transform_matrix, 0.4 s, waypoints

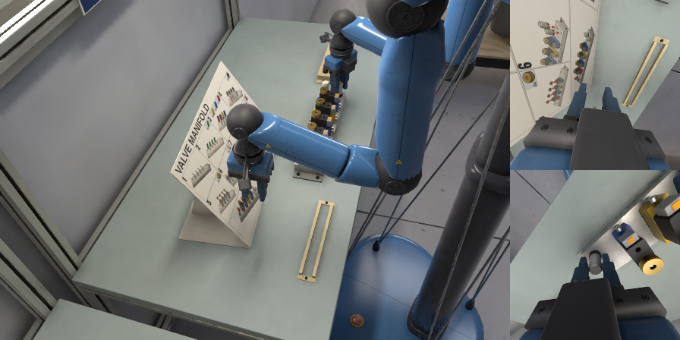R 384 -230 73, 0 0 -100, 29 96 0, 28. L 333 310 140, 1 0 -100, -95 -32 -1, 33. Base. Camera -110 828 953, 44 -52 -73, -82 -56 -9
right matrix: -0.957 0.291 -0.002 0.384 0.291 0.957 0.002 -0.230 0.003 0.001 -1.000 0.073; gripper: 0.028
left matrix: 0.316 -0.949 0.005 0.333 -0.949 -0.316 0.002 0.310 0.000 -0.005 -1.000 0.140; gripper: 0.033
base: 0.000 0.000 0.000

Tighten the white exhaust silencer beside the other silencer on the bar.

right matrix: -0.956 0.295 -0.002 0.384 0.295 0.956 0.001 -0.230 0.003 0.000 -1.000 0.073; gripper: 0.000
left matrix: 0.314 -0.949 0.003 0.334 -0.949 -0.314 0.002 0.310 -0.001 -0.003 -1.000 0.140
